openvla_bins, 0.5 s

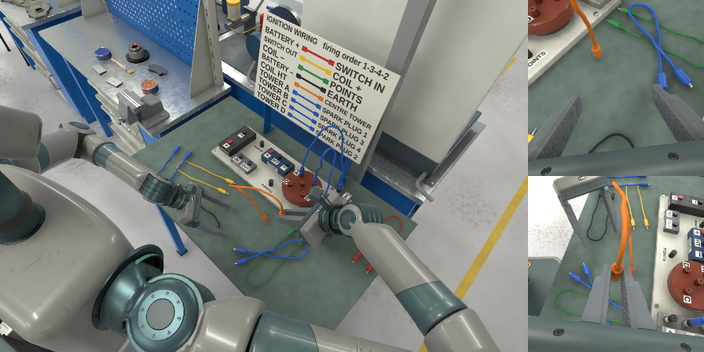R 56 109 868, -54 7 84, 64 -61 47, 14. L -127 145 1066, 71 42 57, 0 80 -60, 98. Base. Camera 1005, 1 -61 -80

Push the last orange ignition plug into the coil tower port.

128 128 128 128 128 128 1 178 129 157 130 149 112 131 128 128 128
